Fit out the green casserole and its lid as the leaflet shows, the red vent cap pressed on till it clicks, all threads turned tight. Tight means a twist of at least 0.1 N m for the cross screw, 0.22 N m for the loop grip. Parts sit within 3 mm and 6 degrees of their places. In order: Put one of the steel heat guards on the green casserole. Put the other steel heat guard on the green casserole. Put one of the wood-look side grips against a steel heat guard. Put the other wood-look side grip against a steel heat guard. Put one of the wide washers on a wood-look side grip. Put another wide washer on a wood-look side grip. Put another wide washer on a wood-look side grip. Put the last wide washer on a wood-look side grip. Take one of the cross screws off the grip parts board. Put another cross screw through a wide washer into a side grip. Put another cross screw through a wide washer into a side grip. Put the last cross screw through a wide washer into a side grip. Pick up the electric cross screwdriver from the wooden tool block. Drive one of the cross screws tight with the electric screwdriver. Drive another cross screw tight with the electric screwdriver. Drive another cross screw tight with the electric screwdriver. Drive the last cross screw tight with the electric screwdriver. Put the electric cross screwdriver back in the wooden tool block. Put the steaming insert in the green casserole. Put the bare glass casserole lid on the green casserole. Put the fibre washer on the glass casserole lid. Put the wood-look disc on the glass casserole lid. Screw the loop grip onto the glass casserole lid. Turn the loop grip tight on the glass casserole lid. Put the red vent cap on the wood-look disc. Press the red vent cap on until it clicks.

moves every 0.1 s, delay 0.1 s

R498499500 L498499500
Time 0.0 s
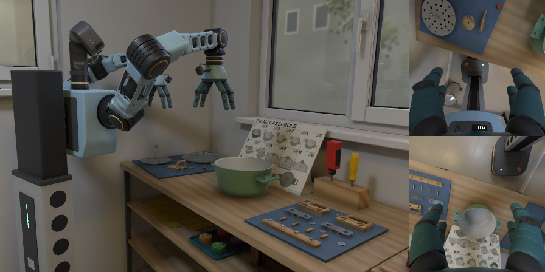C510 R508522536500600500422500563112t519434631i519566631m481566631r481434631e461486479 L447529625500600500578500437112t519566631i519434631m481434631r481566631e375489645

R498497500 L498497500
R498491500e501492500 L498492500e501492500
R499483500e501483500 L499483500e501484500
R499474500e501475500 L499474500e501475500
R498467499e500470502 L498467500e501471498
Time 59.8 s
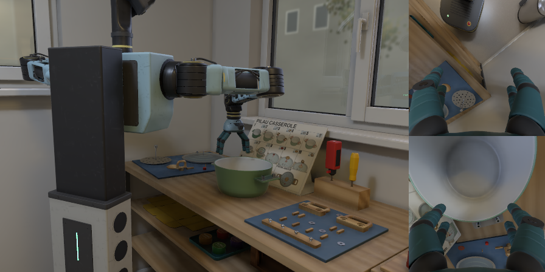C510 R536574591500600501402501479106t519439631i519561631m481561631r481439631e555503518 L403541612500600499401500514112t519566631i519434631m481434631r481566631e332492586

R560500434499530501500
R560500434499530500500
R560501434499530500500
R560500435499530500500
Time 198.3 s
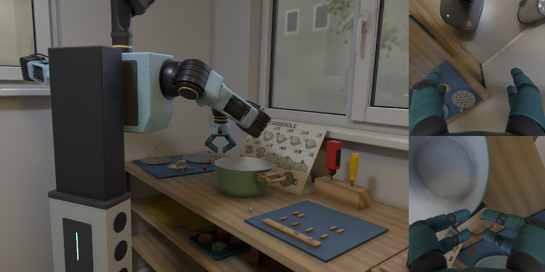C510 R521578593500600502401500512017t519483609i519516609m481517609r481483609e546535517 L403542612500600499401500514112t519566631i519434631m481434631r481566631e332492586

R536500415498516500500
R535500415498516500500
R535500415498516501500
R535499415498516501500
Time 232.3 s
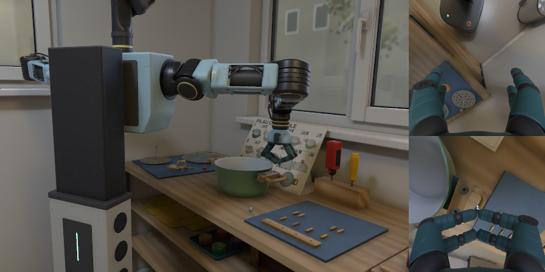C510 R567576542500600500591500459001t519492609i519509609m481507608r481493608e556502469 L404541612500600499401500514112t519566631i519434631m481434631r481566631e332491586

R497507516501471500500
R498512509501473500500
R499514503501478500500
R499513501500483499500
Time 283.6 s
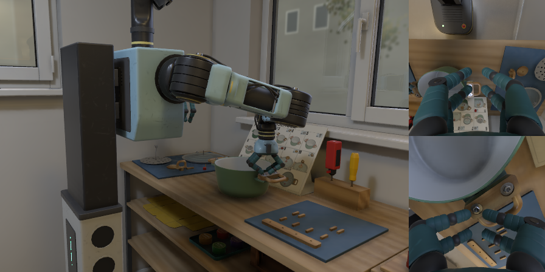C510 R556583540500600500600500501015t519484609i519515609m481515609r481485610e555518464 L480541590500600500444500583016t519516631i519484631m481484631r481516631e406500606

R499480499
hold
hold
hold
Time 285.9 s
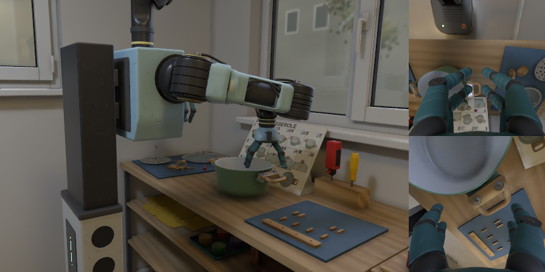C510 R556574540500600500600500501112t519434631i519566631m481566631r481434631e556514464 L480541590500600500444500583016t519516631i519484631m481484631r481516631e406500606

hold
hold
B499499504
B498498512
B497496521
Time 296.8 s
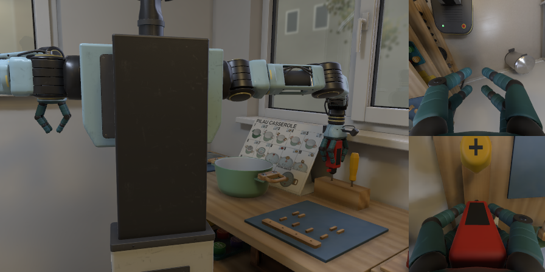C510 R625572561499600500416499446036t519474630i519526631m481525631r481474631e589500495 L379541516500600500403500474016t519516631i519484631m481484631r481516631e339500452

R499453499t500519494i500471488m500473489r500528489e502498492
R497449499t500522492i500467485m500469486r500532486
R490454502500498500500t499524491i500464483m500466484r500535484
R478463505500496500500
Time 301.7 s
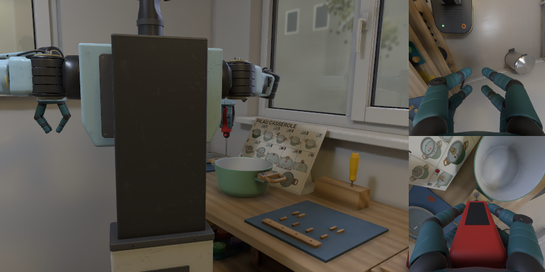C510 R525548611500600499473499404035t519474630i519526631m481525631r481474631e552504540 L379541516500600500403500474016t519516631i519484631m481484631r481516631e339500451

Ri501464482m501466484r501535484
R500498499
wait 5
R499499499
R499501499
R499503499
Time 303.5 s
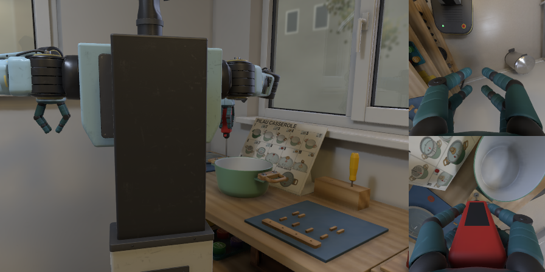C510 R525549611501600499473499404035t519474630i519526630m481525631r481474631e552504540 L379541515500600500403500474016t519516631i519484631m481484631r481516631e339500452

Ri501464483m501467485r501535484
Ri501464483m501467485r501535484
Ri501464483m501467485r501535484
Ri501464483m501467485r501535484
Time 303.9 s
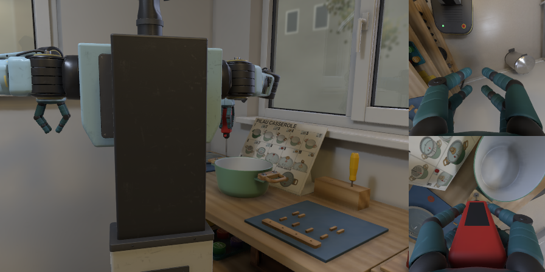C510 R525549611501600499473499404035t519474630i519526630m481525631r481474631e552504540 L379541515500600500403500474016t519516631i519484631m481484631r481516631e339500452

R501504499i501464483m501467485r501535484
Ri501464483m501467485r501535484
R501503499i501464483m501467485r501535484
Ri501464483m501467485r501535484
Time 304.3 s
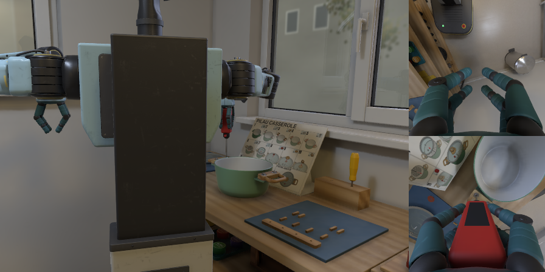C510 R525549611501600499473499404035t519474630i519526630m481525631r481474631e552504540 L379541515500600500403500474016t519516631i519484631m481484631r481516631e339500452

Ri501464483m501467485r501535484
R500503499i501464483m501467485r501535484
Ri501464483m501467485r501535484
R500503499i501464483m501467485r501535484
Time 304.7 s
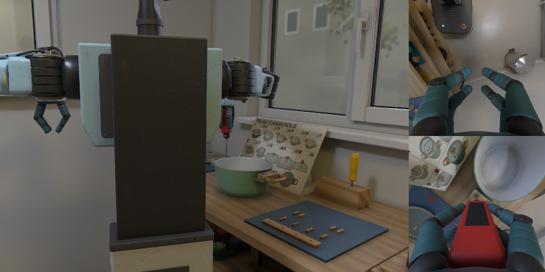C510 R525549611500600499473499404035t519474630i519526630m481525631r481474631e552504540 L379541515500600500403500474016t519516631i519484631m481484631r481516631e339500452

Ri501464483m501467485r501535484
Ri501464483m502467485r501535484
Ri501464483m502467485r502535484
Ri501464483m502467485r502535484
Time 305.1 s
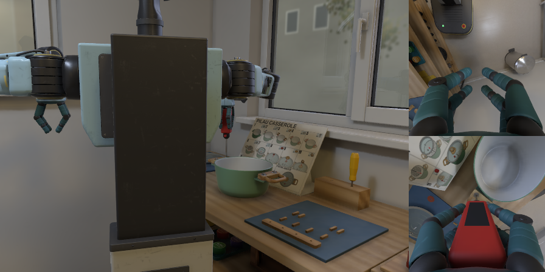C510 R525549611501600499473499404035t519474630i519526630m481525631r481474631e552504540 L379541515500600500403500474016t519516631i519484631m481484631r481516631e339500452

Ri501464483m502467485r502535484
Ri502464483m502467485r502535484
R501503499i502464483m502467485r502535484
Ri502464483m502467485r502535484
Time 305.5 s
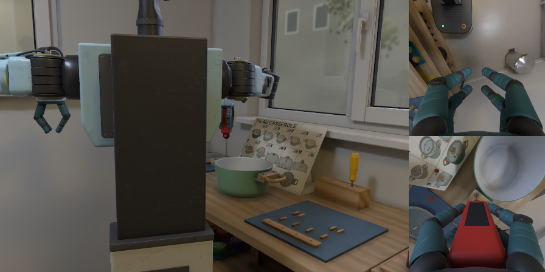C510 R525549611501600499473499404035t519474630i519526630m481525631r481474631e552504540 L379541515500600500403500474016t519516631i519484631m481484631r481516631e339500452

Rt499523492i502464483m502467485r502535484
Ri502464483m502467485r502535484
Ri502464483m502467485r502535484
Ri502464483m502467485r502535484
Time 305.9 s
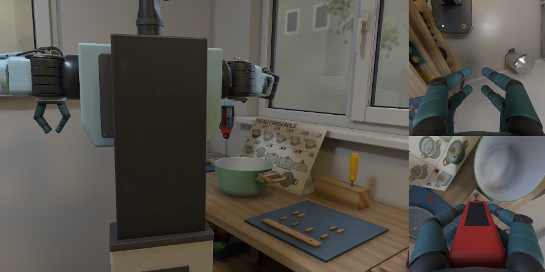C510 R525549611501600499473499404035t519474630i519526630m481525631r481474631e552504540 L379541515500600500403500474016t519516631i519484631m481484631r481516631e339500452

R500503499i502464483m502467485r502535484
Ri502464483m502467485r502535484
Ri502464483m502467485r502535484
Ri502464483m502467485r502535484
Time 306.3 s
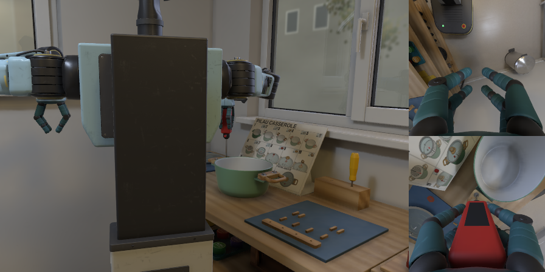C510 R525549611501600499473499404035t518474630i519526630m481525631r481474631e552504540 L379541515500600500403500474016t519516631i519484631m481484631r481516631e339500452

Ri502464483m502467485r502535484
Ri502464483m502467485r502535484
Ri502464483m502467485r502535484
Ri502464483m502467485r502535484
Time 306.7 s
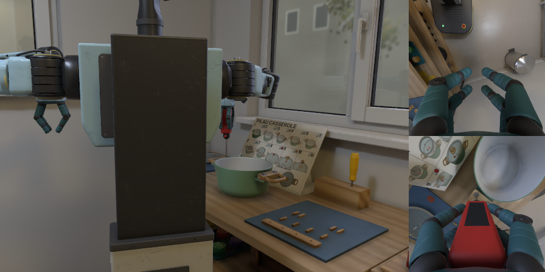C510 R525550611501600499473499404035t518474630i519526630m481525631r481474631e552504540 L379541515500600500403500474016t519516631i519484631m481484631r481516631e339500452

R501502499i502464483m502467485r502535484
Ri502464483m502467485r502535484
Ri502464483m502467485r502535484
Ri502464483m502467485r502535484
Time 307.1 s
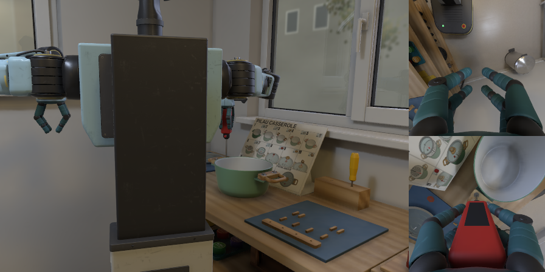C510 R525550611501600499473499404035t518474630i519526630m481525631r481474631e552504540 L379541515500600500403500474016t519516631i519484631m481484631r481516631e339500452

Ri502464483m502467485r502535484
Ri502464483m502467485r502535484
Ri502464483m502467485r502535484
Ri502464483m502467485r502535484
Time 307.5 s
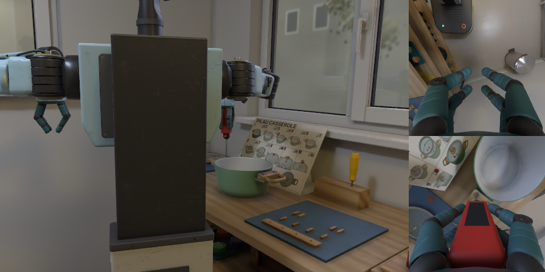C510 R525550611501600499473499404035t518474630i519526630m481525631r481474631e552504540 L379541515500600500403500474016t519516631i519484631m481484631r481516631e339500452

Ri502464483m502467485r502535484
Ri502464483m502467485r502535484
R500501499i502464483m502467485r502535484
Ri502464483m502467485r502535484
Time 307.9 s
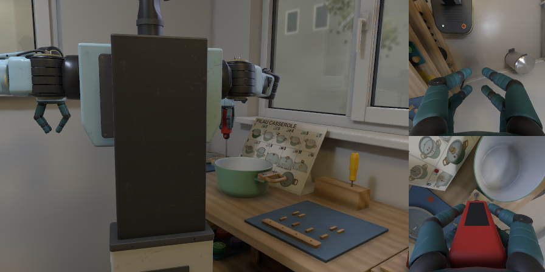C510 R525550611501600499473499404035t518474630i519526630m481525631r481474631e552504540 L379541515500600500403500474016t519516631i519484631m481484631r481516631e339500452

Ri502464483m502467485r502535484
Ri502464482m502467485r502535483
R500500499i502464482m502467485r502535483
Ri502464482m502467485r502535483
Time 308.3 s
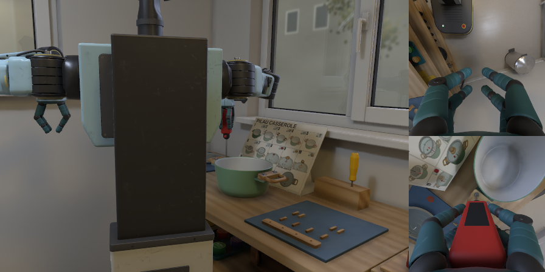C510 R525550611501600499473499404035t518474630i519526630m481525631r481474631e552504540 L379541515500600500403500474016t519516631i519484631m481484631r481516631e339500452

Ri502464482m502467485r502535484
Ri501464482m502467485r502535484
Ri501464482m502467485r502535484
Ri501464482m502467485r502535484
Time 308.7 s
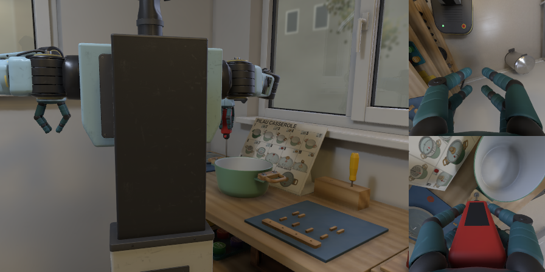C510 R525550611501600499473499404035t518474630i519526630m481525631r481474631e552504540 L379541515500600500403500474016t519516631i519484631m481484631r481516631e339500452

Ri501464482m502467485r502535484
Ri501464482m502467485r502535484
Ri501464482m502467485r502535484
Ri501464482m502467485r502535484
Ri501464482m502467485r502535484
Ri501464482m502467485r502535484
Ri501464482m502467485r501535484
Ri501464482m502467485r501535484
Ri501464482m502467485r501535484
Ri501464482m502467485r501535483
Ri501464482m502467485r501535483
Ri501464482m502467485r501535484
Ri501464482m501467485r501535484
R500501499i501464482m501467485r501535484
Ri501464482m501467485r501535483
R500500499i501464482m501467485r501535483
Ri501464482m501467485r501535484
Ri501464482m501467485r501535484
Ri501464482m501467485r501535484
Ri501464482m501467485r501535483
Ri501464482m501467485r501535483
Ri501464482m501467485r501535484
Ri501464482m501467485r501535484
Ri501464482m501467485r501535484
R501501499i501464482m501467485r501535483
Ri501464482m501467485r501535483
Ri501464482m501467485r501535483
R500501499i501464482m501467485r501535484
Ri501464482m501467485r501535484
Ri501464482m501467485r501535484
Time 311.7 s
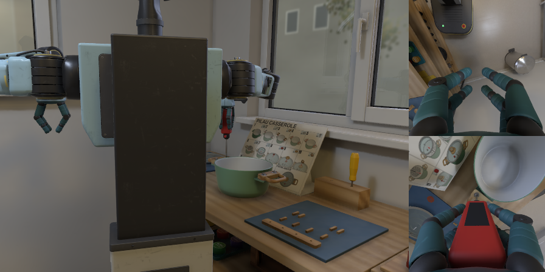C510 R525550611500600499473499404035t518474630i519526630m481525631r481474631e552505540 L379541515500600500403500474016t519516631i519484631m481484631r481516631e339500452

Ri501464482m501467485r501535484
Ri501464482m501467485r501535484
Ri501464482m501467485r501535484
Ri501464482m501467485r501535484
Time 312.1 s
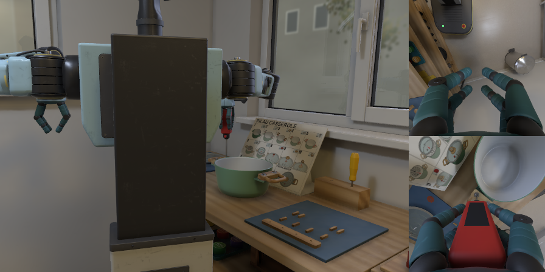C510 R525550611501600499473499404035t518474630i519526630m481525631r481474631e552505540 L379541515500600500403500474016t519516631i519484631m481484631r481516631e339500452

Ri501464482m501467485r501535484
Ri501464482m501467485r501535484
R500500499i501464482m501467485r501535484
Ri501464482m501467485r501535484
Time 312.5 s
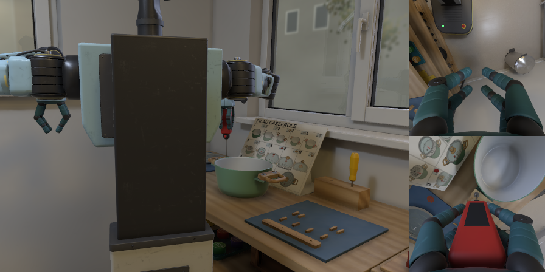C510 R525550611501600499473499404035t518474630i519526630m481525631r481474631e552505540 L379541515500600500403500474016t519516631i519484631m481484631r481516631e339500452

Ri501464482m501467485r501535484
Ri501464482m501467485r501535484
Ri501464482m501467485r501535484
Ri501464482m501467485r501535484
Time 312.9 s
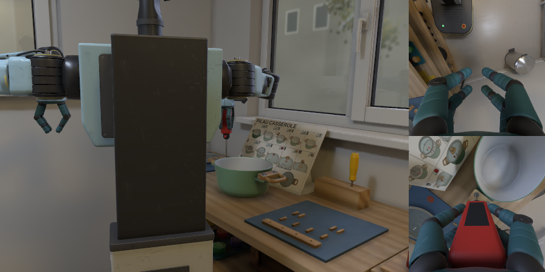C510 R525550611501600499473499404035t518474630i519526630m481525631r481474631e552505541 L379541515500600500403500474016t519516631i519484631m481484631r481516631e339500452

Ri501464482m501467485r501535484
Ri501464482m501467485r501535484
Ri501464482m501467485r501535484
Ri501464482m501467485r501535484
Ri501464482m501467485r501535484
Ri501464482m501467485r501535484
Ri501464482m501467485r501535484
Ri501464482m501467485r501535484
Ri501464482m501467485r501535484
Ri501464482m501467485r501535484
Ri501464482m501467485r501535484
Ri501464482m501467485r501535484
Ri501464482m501467485r501535484
Ri501464482m501467485r501535484
Ri501464482m501467485r501535484
Ri501464482m501467485r501535484
R500501499i501464482m501467485r501535484
Ri501464482m501467485r501535484
Ri501464482m501467485r501535484
Ri501464482m501467486r501535484
Ri501464482m501467486r501535484
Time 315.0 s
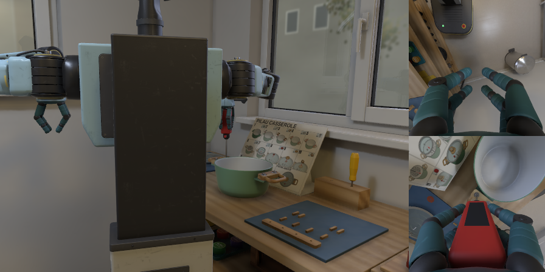C510 R525550611501600499473499404035t518474630i519526630m481525631r481474631e552505541 L379541515500600500403500474016t519516631i519484631m481484631r481516631e339500452

R501500499i501464482m501467486r501535484
Ri501464482m501467485r501535484
Ri501464482m501467485r501535484
Ri501464482m501467485r501535484
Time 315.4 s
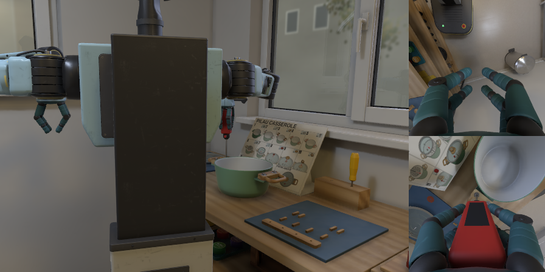C510 R525550611501600499473499404035t518474630i519526630m481525631r481474631e552505540 L379541515500600500403500474016t519516631i519484631m481484631r481516631e339500452

Ri501464482m501467485r501535484
R500501499i501464482m501467485r501535484
Ri501464482m501467485r501535484
hold
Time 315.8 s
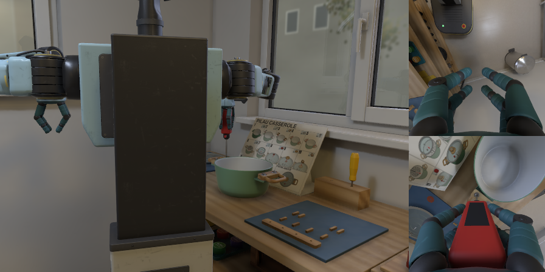C510 R525550611500600499473499404035t518474630i519526630m481525631r481474631e552505540 L379541515500600500403500474016t519516631i519484631m481484631r481516631e339500452

hold
hold
hold
hold
